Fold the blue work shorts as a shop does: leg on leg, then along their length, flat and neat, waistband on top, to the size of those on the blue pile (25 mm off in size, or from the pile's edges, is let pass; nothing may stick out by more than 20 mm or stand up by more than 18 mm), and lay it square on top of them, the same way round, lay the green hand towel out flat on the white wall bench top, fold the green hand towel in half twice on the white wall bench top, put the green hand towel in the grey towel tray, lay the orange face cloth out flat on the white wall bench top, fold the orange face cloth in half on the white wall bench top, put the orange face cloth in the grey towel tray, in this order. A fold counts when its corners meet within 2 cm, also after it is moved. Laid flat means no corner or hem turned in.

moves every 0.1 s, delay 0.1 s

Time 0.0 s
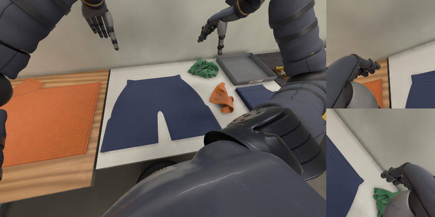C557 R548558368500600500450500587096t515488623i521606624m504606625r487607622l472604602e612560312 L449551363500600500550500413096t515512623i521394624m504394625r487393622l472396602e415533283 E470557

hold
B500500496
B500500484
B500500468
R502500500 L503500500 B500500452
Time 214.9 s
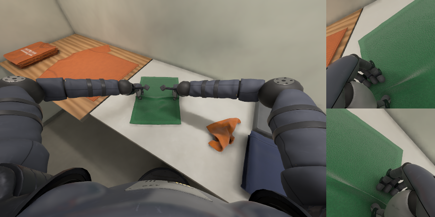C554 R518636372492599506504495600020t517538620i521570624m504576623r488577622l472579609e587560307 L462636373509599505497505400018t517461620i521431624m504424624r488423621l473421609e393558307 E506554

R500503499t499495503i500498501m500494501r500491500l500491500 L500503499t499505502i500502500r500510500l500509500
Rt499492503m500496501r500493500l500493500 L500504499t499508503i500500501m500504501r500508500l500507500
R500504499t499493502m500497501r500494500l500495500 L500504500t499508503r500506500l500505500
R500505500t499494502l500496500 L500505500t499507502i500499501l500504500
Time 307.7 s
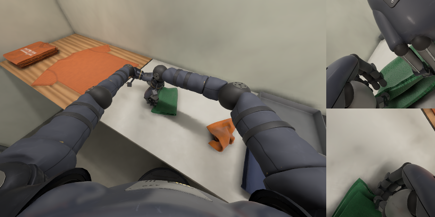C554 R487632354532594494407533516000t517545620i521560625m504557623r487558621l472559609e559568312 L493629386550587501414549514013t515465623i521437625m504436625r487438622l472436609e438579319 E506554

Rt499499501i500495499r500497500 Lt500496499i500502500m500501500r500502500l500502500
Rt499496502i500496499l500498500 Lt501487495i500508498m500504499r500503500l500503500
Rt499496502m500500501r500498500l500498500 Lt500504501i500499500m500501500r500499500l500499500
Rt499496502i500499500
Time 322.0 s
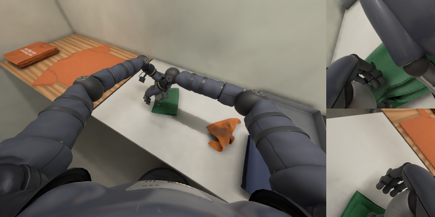C554 R485627351503600499401504516044t515518624i521576625m504576626r487577622l472578610e575573308 L497631384501599511401500516030t515476624i521431626m504431625r487430622l472428609e432569321 E506554

L497500500t500504500i500496500m500496500r500496500l500497500
L497500500500500499500t500505500i500495500m500495500r500495500l500496500
L497500500499500498500
L497500501499500498500t500504500i500496500m500496500r500496500l500495500
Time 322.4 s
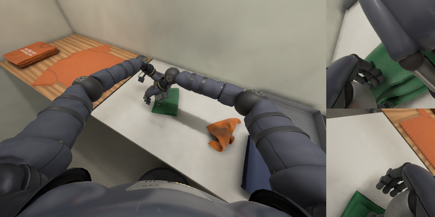C554 R485627351503600499401504516044t515518624i521576625m504576626r487577622l472578610e575573308 L496631384503599510401501516039t515480624i521426626m504426626r487426622l472424609e431570321 E506554

L497500501500500498500
L497501500500500498500t500505500i500496500m500495500r500495500l501495500
L497501500500500498500m500497500r500497500
L497501500499500498500t500505500i500495500m500495500r500495500l500496500
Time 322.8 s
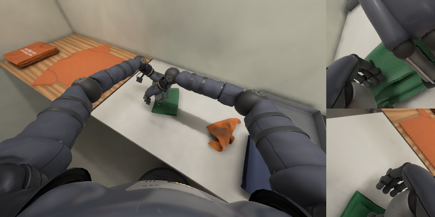C554 R485627351503600499401504516044t515518624i521576625m504576626r487577622l472578610e575573308 L495632385506599510401504516048t514484624i521422626m504421626r487421622l473419609e430571321 E506554

L497501500499500498500i500497500m500498500r500497500
L497501500500500498500t501504500i500496500m500497500r500496500l500497500
hold
L499500500500500499500
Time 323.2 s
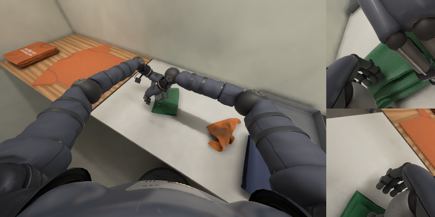C554 R485627351503600499401504516044t515518624i521576625m504576626r487577622l472578610e575573308 L494632385508599510402507516055t515489624i521418626m504418626r487417622l472415609e429572320 E506554

hold
hold
hold
R507494493500505501500t500498500i500501500m500501500r500501500l500502500 L500493500m500499500l500499500
R513488486501509501500t500497500i500503500m500503500r500502500l500503500e526491495 L500486500t500501500i500499500m500498500r500499500
